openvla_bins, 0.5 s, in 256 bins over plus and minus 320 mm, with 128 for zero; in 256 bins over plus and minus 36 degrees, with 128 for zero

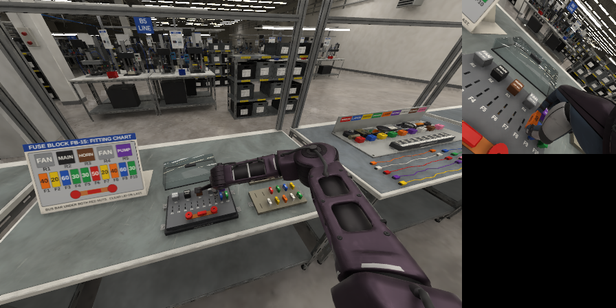R -67 162 655, 0 81 58, -26 -56 78, 13, tips 15 21 104, 12 57 105, 6 38 53, -9 36 47, -18 35 43. Base. Head -14 35. Camera 599, 0 -81 -58

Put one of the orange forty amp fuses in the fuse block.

127 132 131 127 128 128 0 127 128 128 128 128 128 128 128 128 128 128 128 128 128 128 128 128 128 128 128
